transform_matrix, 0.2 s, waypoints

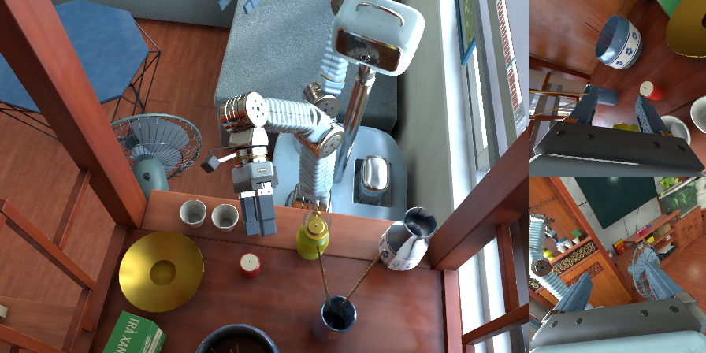R 378 -316 958, 39 92 -7, 87 -39 -31, 94. L 177 509 1156, -27 85 -45, 44 -31 -84, 66. Camera 129 848 1966, 6 -49 -87, -99 -14 1
right matrix: 0.312 0.868 0.388 0.378 -0.060 -0.389 0.919 -0.316 0.948 -0.310 -0.069 0.958; gripper: 0.094
left matrix: 0.859 0.438 -0.266 0.177 0.423 -0.311 0.851 0.509 0.290 -0.844 -0.452 1.156; gripper: 0.066

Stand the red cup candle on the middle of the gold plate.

right matrix: 0.311 0.868 0.388 0.378 -0.059 -0.390 0.919 -0.316 0.949 -0.308 -0.070 0.958
left matrix: 0.735 0.654 -0.179 0.180 0.450 -0.272 0.851 0.507 0.508 -0.706 -0.494 1.147
